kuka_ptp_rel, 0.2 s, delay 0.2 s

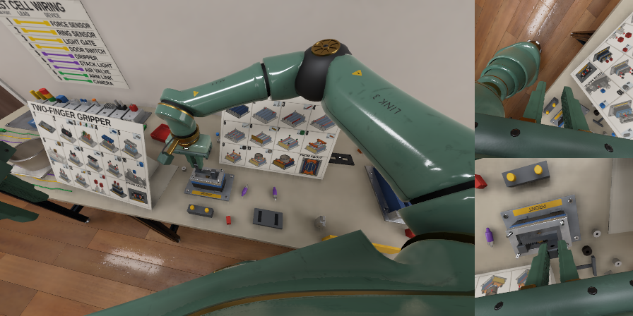R joints 100 3 -108 85 -108 87 -101, 445 35 131, 0 0 -100, 42 91 0, 14. L joints 138 73 -113 137 150 -115 9, 304 290 296, -1 0 -100, 100 -3 -1, 24. Torso joints 373. Base. Camera 126 -18 552, 59 -15 -80, -25 -97 0

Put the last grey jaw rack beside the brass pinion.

R: PTP_REL {A1 -0.54, A2 -0.14, A3 -0.27, A4 -0.36, A5 -0.24, A6 -0.42, A7 0.08}
R: GRIP(0.0)
